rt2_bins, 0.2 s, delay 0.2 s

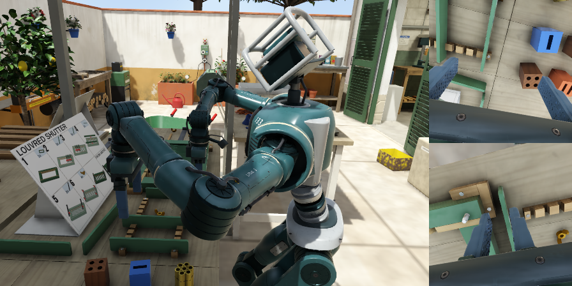R 323 26 91, 0 1 -100, -26 97 1, 26. L 375 383 186, 0 0 -100, -27 96 0, 110. Base. Camera 9 951 569, 25 -91 -34, -96 -28 3

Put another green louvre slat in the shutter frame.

0 128 128 128 127 127 128 195 128 128 128 128 128 128 0 128 128 128
